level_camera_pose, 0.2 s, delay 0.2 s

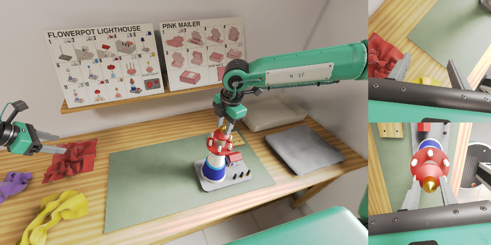R 146 426 415, 0 100 0, 46 0 -89, 36. L -444 450 357, 41 82 40, 70 0 -71, 68. Base. Head -15 44. Camera 1553, 0 69 72, 100 0 0
R536606354500600500546500411036 L389612339541582540570500429068 B500500500 E500500

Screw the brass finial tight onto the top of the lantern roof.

R536606354500600501598500480036
